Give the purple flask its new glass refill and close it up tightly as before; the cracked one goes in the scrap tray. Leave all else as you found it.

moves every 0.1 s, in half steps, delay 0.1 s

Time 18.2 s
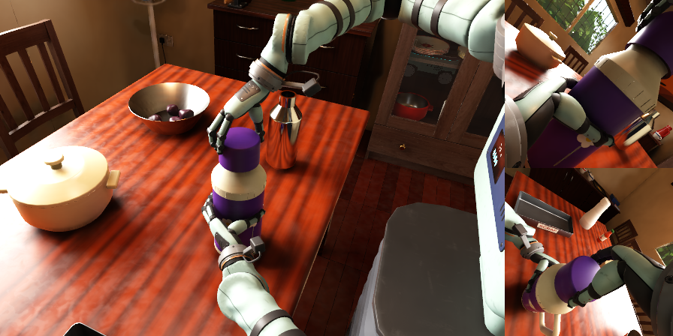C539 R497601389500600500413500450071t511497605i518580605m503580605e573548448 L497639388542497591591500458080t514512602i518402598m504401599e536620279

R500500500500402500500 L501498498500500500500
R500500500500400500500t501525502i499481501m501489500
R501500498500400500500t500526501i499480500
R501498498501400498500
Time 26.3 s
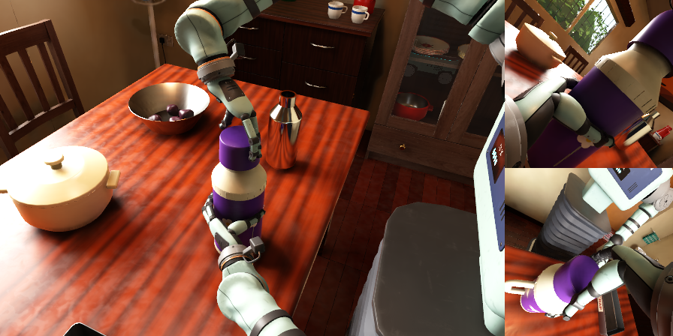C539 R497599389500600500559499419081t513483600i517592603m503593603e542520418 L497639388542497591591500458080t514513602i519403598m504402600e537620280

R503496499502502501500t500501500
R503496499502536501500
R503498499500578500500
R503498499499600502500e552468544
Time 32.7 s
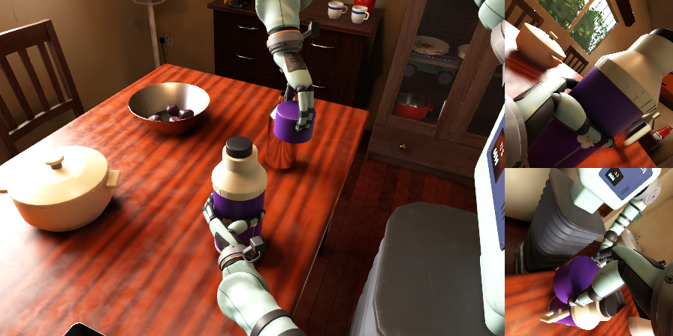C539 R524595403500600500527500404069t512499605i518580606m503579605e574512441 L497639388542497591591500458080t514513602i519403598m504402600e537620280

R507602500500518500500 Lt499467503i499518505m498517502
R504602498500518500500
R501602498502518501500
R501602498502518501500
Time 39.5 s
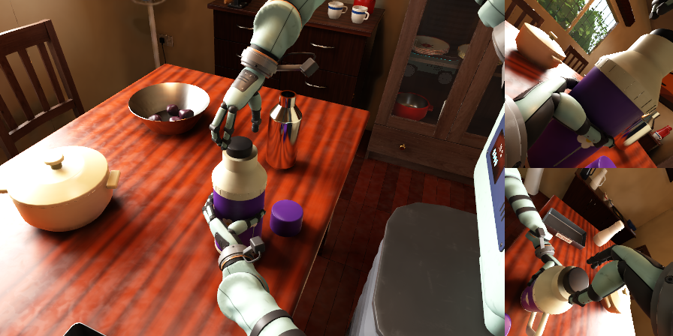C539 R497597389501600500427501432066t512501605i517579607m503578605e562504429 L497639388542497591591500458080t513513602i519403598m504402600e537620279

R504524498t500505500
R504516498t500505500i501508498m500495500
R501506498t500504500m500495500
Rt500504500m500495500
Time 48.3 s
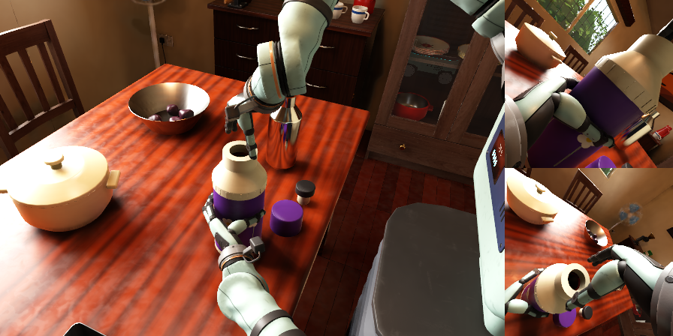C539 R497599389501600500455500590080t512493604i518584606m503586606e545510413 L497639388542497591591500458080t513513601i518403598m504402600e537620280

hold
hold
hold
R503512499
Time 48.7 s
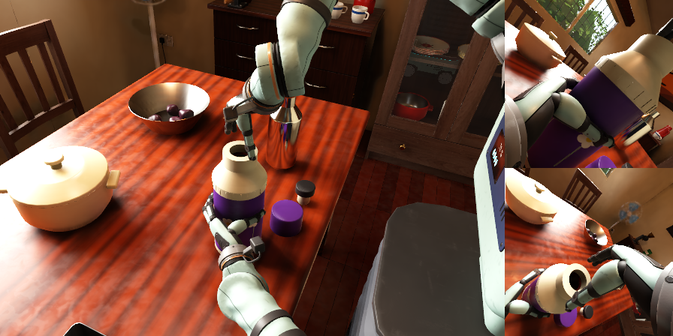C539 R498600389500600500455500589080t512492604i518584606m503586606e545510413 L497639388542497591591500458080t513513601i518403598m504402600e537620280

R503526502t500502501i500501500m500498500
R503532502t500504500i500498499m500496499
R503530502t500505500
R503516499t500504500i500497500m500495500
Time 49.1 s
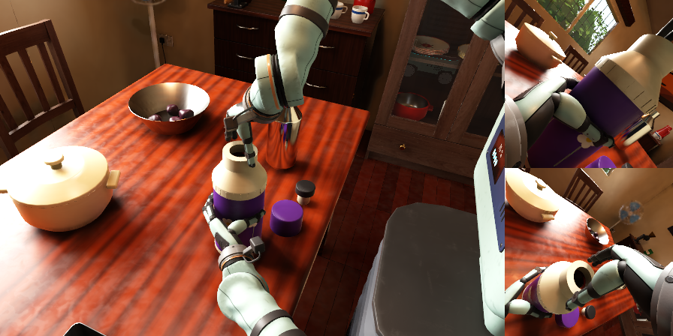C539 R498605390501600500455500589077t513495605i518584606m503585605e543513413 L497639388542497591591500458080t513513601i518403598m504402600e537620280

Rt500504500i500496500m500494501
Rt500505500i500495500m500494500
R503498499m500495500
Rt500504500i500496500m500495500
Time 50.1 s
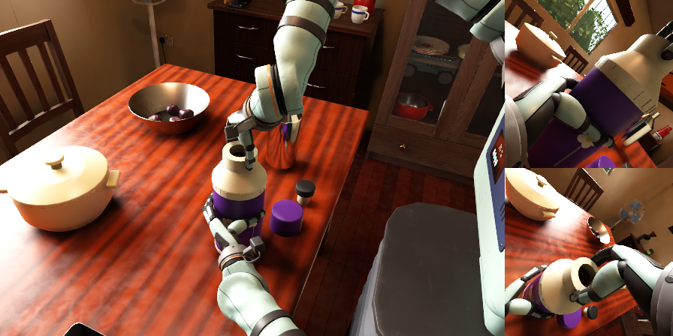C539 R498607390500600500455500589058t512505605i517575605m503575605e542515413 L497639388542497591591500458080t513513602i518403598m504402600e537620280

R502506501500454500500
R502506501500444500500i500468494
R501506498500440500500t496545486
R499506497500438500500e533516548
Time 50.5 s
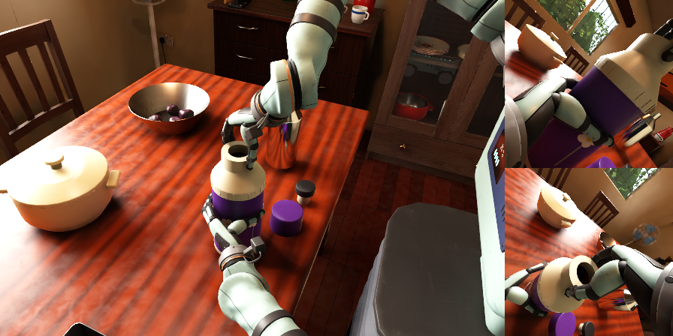C539 R498607390500600500429500570056t523506605i515576605m502572605e546516420 L497639388541497591591500459080t513512602i518402598m504401600e537620280

R501506496500434500500t489544487
R501506496500420500500t488544487
R502504497500406500500e556514556
R503504499500398500500
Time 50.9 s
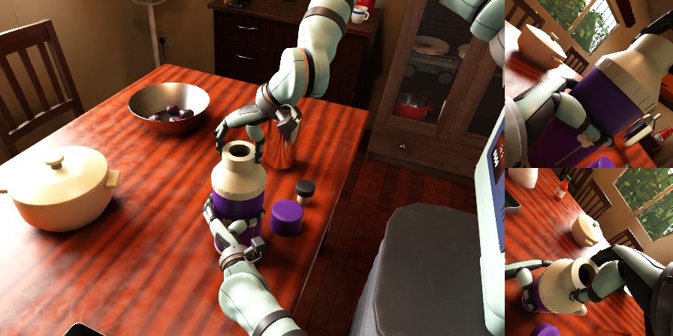C539 R498607390500600500403500524057t511505604i517575605m503574605e554519431 L497639388541497591591500459080t513512602i519402598m504401600e537620280

R504504501500398500500
R506506499498398499500e496446471
R501504498498400499500t506544488i499469495m501481497
R497500501499406502500e440436402
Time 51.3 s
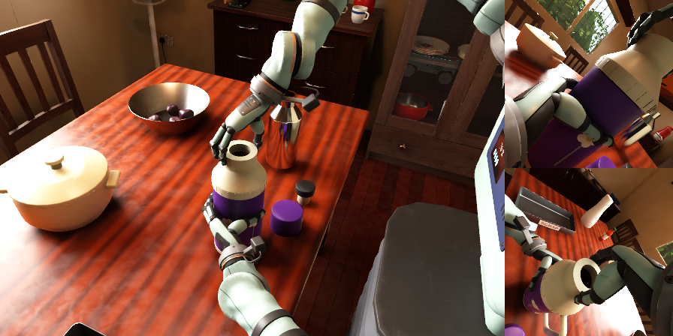C539 R498607389500600499413500450057t504506604i518575605m504575605e560514433 L497639388542497591591500458080t513512602i518402598m504401600e537620280

R499498502502410501500t510544488i499470495e453484440
R504500501503408499500t509546488m500483497e464518474
R504500501501404498500e471544500 Lt499467503m499518502
R504498501501402498500t509546487e475558512
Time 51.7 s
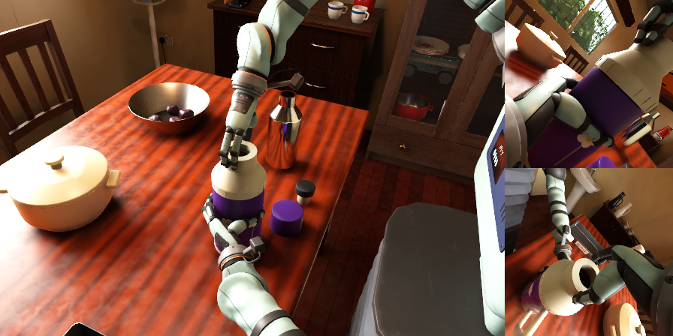C539 R498607389499600499465499406057t507504604i519574605m504574605e551507420 L497639388542497591591500458080t513512602i519402598m504402600e537620280

R504498501501400498500e473572516
R503498499501400498500e469572503
R503498499503402499500t507543490i499474496m500485498e463560483
R503498499500432500500t502520499i499488500m500493500
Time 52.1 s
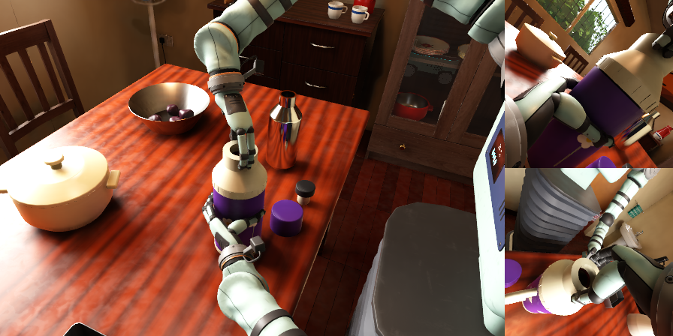C539 R498607390500600500539500408057t510504604i518574605m504574605e545520422 L497639388542497591591500458080t514513601i519403598m504402600e537620280

R503498499500472500500t499500500i501500500m501500500
Rt498499500i500501500m500501500
Rt498499500i500501500m500502500
Rt499499500i500502500m500502500
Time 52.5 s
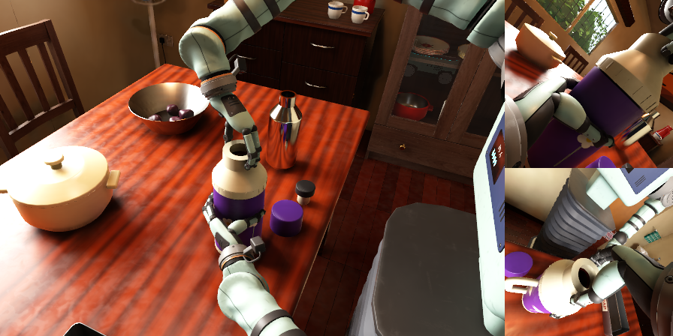C539 R498607390500600500558500419062t510501604i518576605m503575605e542524419 L497639388542497591591500458080t513513601i518403598m504402600e537620280

Rt500497499i500503500m501504500
Rt502492499i500509500m501510500
Rt502489499i500513498m500514499
Rt502491500i500511498
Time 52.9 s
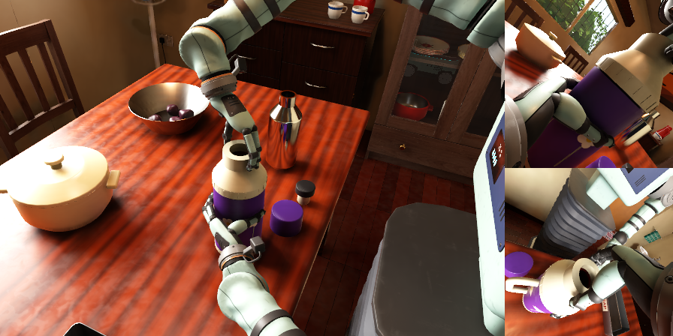C539 R498607390500600500558500419074t510496604i518583605m504583606e542524419 L497639388542497591591500458080t514513602i518403598m504402600e537620280

Rt502496500i500504499m499505500
Ri500499500m500499500
R501498498500530500500i499497501
R501498498500574500500t500501500m500498500
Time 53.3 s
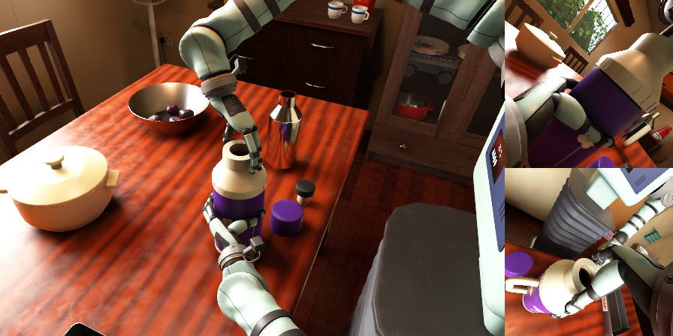C539 R498607390500600500555500417081t513490603i518589604m504590605e542524419 L497639388542497591591500458080t514513602i518403598m504402600e537620280

R503498499500598500500e552472549
R504496501500606500500
R502494497499606502500
R501496496499604502500
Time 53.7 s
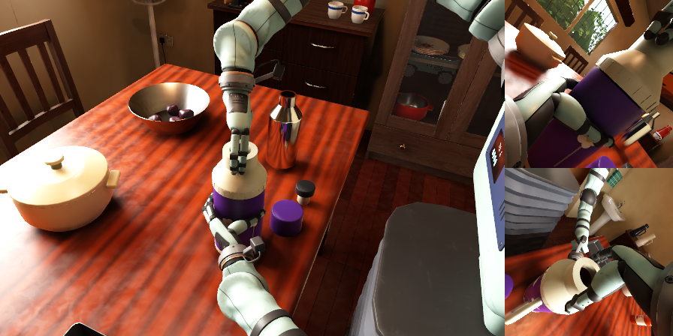C539 R498607390500600500485500401081t513491603i517588605m504588605e551519428 L497639388542497591591500458080t514513602i518403598m504402600e537620280

R499496497499604502500
R499496497500606500500
R501496498500606500500
R501496498502604501500
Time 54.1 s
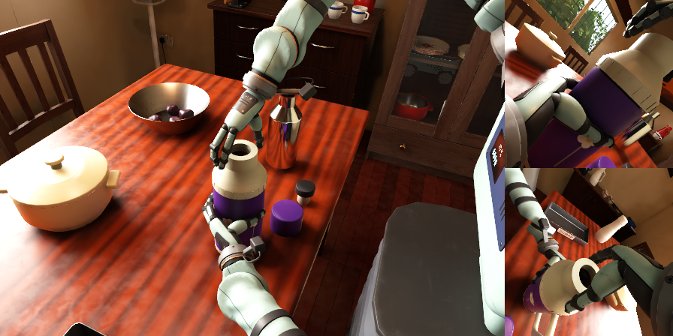C539 R498607390501600499418500442081t513491603i517588605m503588605e557509428 L497639388542497591591500458080t514513602i518403598m504402600e537620280

R499496497502604501500e473478453
R498496499502604501500e475506476
R500498500502604501500e473528494
R501498498502604501500e466540494
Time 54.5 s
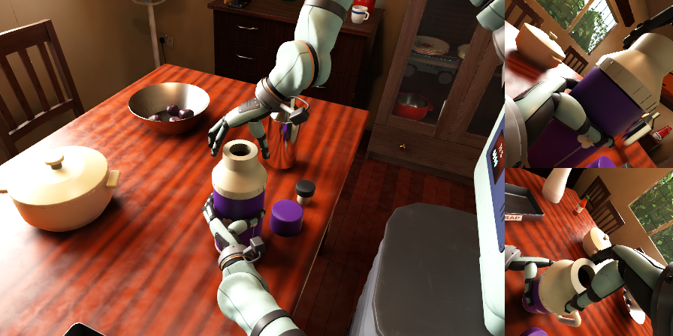C539 R498607390500600499402500518081t513491603i517588605m503588605e553504419 L497639388542497591591500458080t514513602i518403598m504402600e537620280

R502498497500604500500e455528463
R501498496501604498500t500503501i500498501m500498500
R499498494501604498500t500509501i500493501m500494500
R497496493502602501500e459492406 Lt498466503i500517505
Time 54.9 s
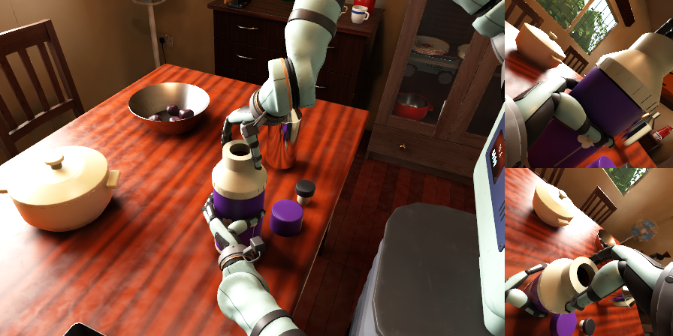C539 R498607390501600500444500583081t513492604i517587605m503587605e544508412 L497639388542497591591500458080t514513602i518403598m504402600e537620279

R499496494502572501500m500494500e472494424
R499496494500530500500t500505500i500497499m500494500
R499498497t500506500i500496500m500494500
Rt500506500i500496500m500494500
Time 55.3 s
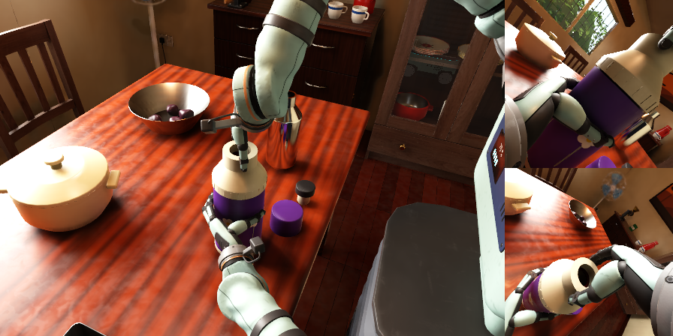C539 R498607390501600500484500599066t513501604i517579605m504579605e539507397 L497639388542497591591500458080t513513602i519403598m504402600e537620280

Rt500503500i501495500m500495500
Rt500501500i501500500m500495500
Rt500510500i500496500m500498500
R501496498499498502500t501522499i499488501m500494500
R501496498499468502500t502533495i499480499m500490499
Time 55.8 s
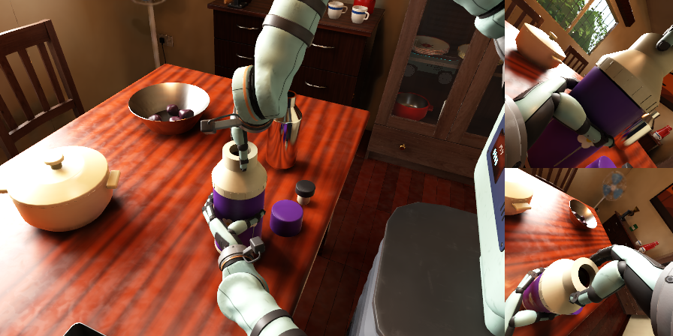C539 R498607390501600500484500599061t512503604i518577605m503576605e539507397 L497639388542497591591500458080t514513602i519403598m504402600e537620280

R500498500500426500500m500489499
R502498501500402500500t502532494i500479498m501488498
R503498499500394500500e547526613
R502498501500394500500
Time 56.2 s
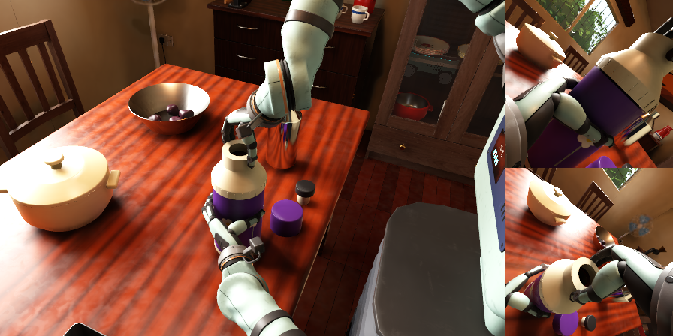C539 R498607389501600500433500574058t513505604i517576605m503575605e543506407 L497639388542497591591500458080t513513602i519402598m504402600e537620280

R501496503499396502500i500479499
R501496498499394502500e562518577
R501498498500394500500
R501498498500396500500
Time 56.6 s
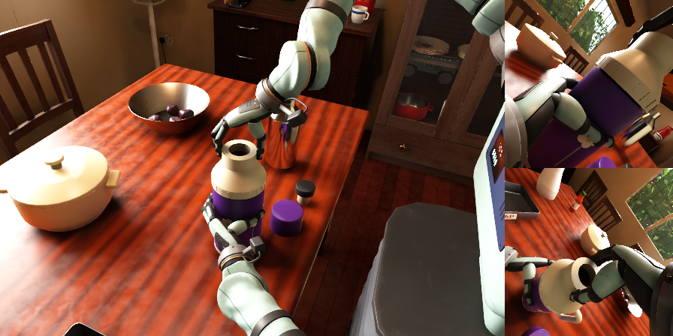C539 R498606390500600500400500504058t513505604i518576605m503575605e555512428 L497639388542497591591500458080t514513602i519403598m504402600e537620279

R501496498499394502500
R501496496499394502500e472460448
R499496494498396499500e457480445
R501496496499396497500e463514473
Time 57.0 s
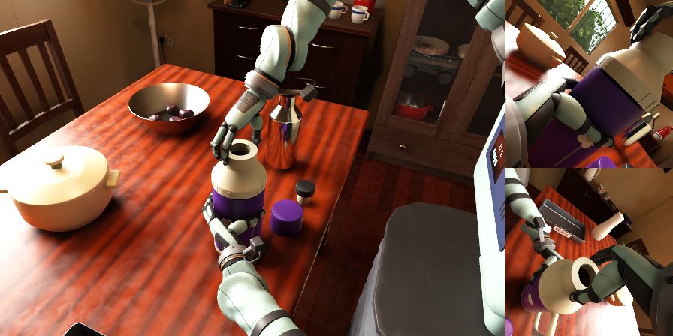C539 R497606390499600500428499431058t513505604i518576605m503575605e557507426 L497639388542497591591500458080t514513602i519403598m504402600e537620279

R502496497501394498500e472544503
R504496498500394500500e473566516
R504498498500396500500e468568505
R504498498501398498500
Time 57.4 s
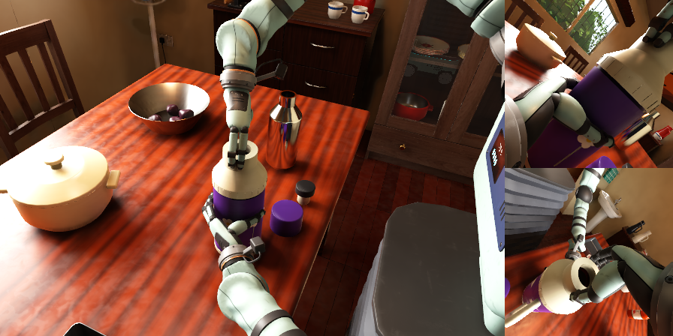C539 R498606390499600500500500400058t513505604i518576605m503575605e550514424 L497639388542497591591500458080t514513602i519403598m504402600e537620280

R502496497501398498500t501530495i499482499m501490499
R502498494499428497500t500513500i500492500m500496500
R501498496500470500500t500499500i501500500m500501500
Rt500499500i500501500
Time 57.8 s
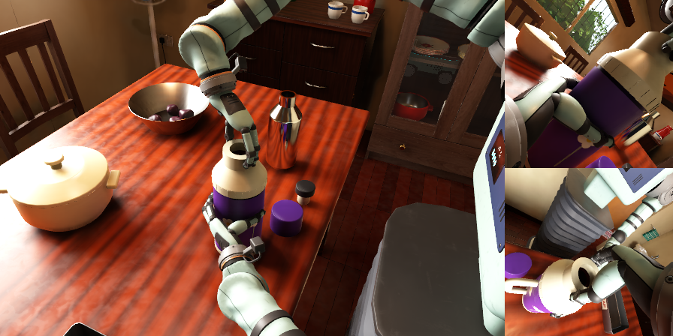C539 R497606390500600500558500418059t513504604i517576605m503575605e542523418 L497639388542497591591500458080t514513602i519403598m504402600e537620280

R506496499500500500500t500499500i500502500m500502500
Rt500499500i500502500m500502500
Rt500497500i500504500m500504500
Rt500490499i500507500m500509500
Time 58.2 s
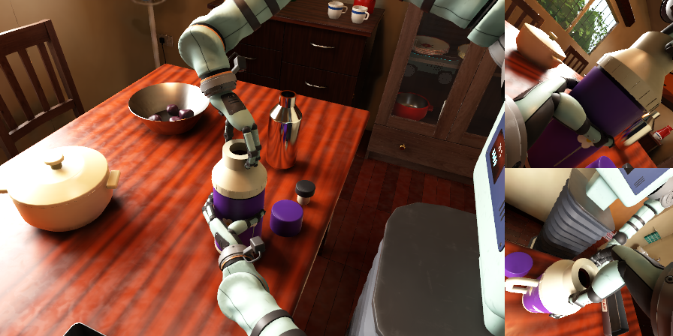C539 R498606390500600500558500419065t513501604i518578605m503577605e541523417 L497639388542497591591500458080t514513602i519403598m504402600e537620279

Rt500488499i500512498m501512500
Rt500492499i500508498m501508500
Ri500503499
R501498498500502500500t500501500i500499500
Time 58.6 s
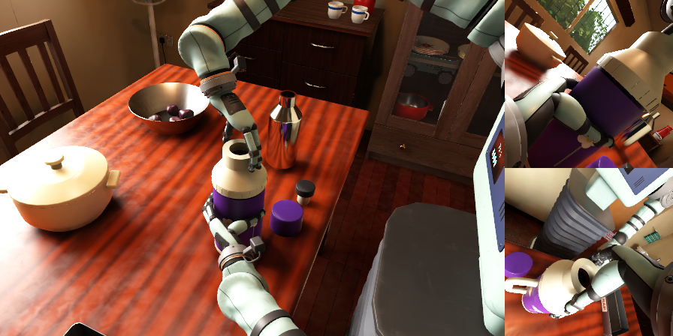C539 R498606390500600500558500419081t513490603i518589604m504588605e541523417 L497639388542497591591500458080t514513602i519403598m504402600e537620280

R501498498500536500500e519504529
R503498499500578500500i500499501
R504498501500600500500
R503496499499606502500
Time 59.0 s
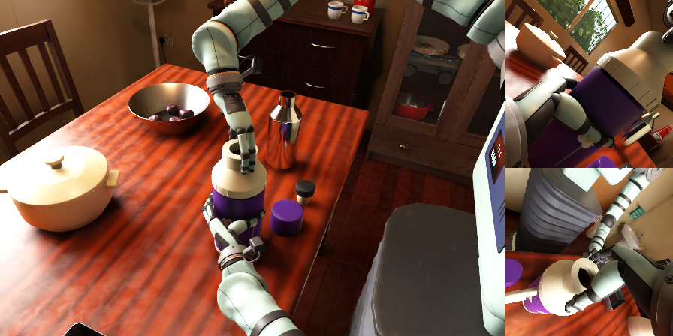C539 R498606390500600500524500403081t513491603i518589604m504589605e546522423 L497639388542497591591500458080t514513602i519403598m504402600e537620280

R501496498499606502500
R501496498500606500500 Li499517504m500518503
R501496498500606500500
R499494497499604502500
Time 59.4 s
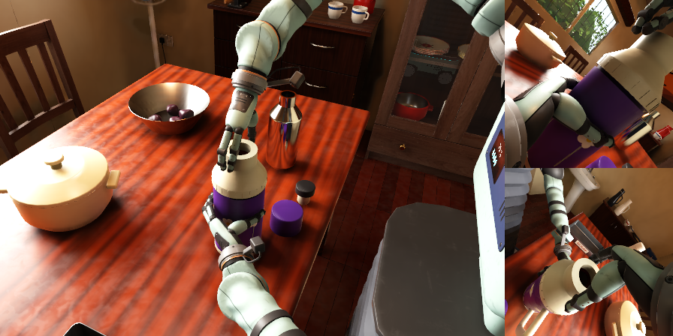C539 R498606390501600500446500416081t513491603i518588605m504589605e556514430 L497639388542497591591500458080t514513602i519403598m504402600e537620279

R499496497501604503500
R501496498502604501500
R500496500502604501500e472474448
R498496499502604501500e472502470
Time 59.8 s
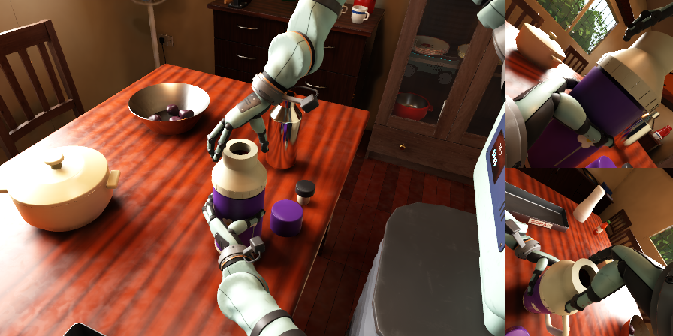C539 R498606389500600499402500480081t513491603i518588605m504589605e555503421 L497639388542497591591500458080t514513602i519403598m504402600e537620279

R500498500500604500500e469522485
R501498498500604500500e464538488
R502498497501604498500e458540480
R502498497501604498500t500504501i500497501m500498500
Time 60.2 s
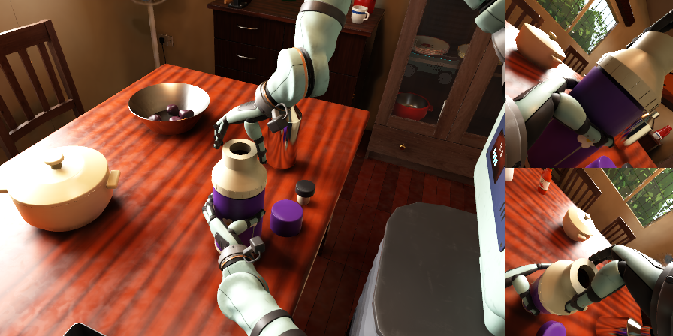C539 R498606390500600499417500556081t513491603i518588605m504589605e549506417 L497639388542497591591500458080t514513602i519403598m504402600e537620280

R499498494502606501500t500509501i500494501m500495500
R499498494502602501500m500495500e458496405
R499496494500568500500t500507500i500496500m500495500e475494428
R499496494500526500500t500505500i500497499m500495500
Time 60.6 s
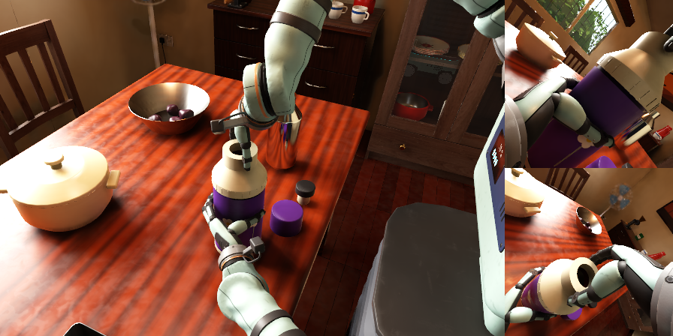C539 R498606390500600500478500598072t513499604i518582606m504584605e540507401 L497639388542497591591500458080t513513602i518403598m504402600e537620280

Rt500506500i500497499m500495500
R500498500t500507500i500496500m500495500
Rt500501500i500494500m500495500
Ri500494500m500495500
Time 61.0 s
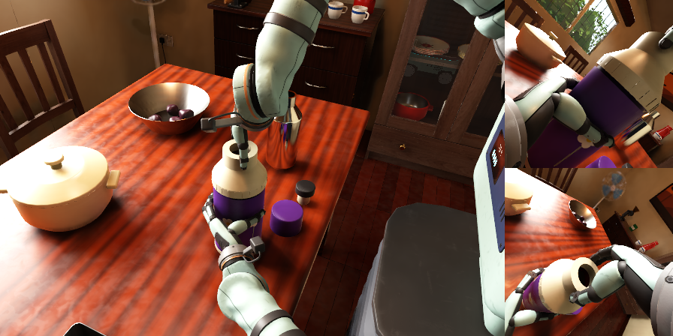C539 R498606390500600500484500599063t513503604i518578605m504578605e539507397 L497639388542497591591500458080t514513602i518403598m504402600e537620280

Ri500499500m500495500
R501498498500496500500t500507500i500497500m500499500
R501496498500464500500t501519500i500490501m500496500
R501496498500422500500t502530497i500481500m500492500
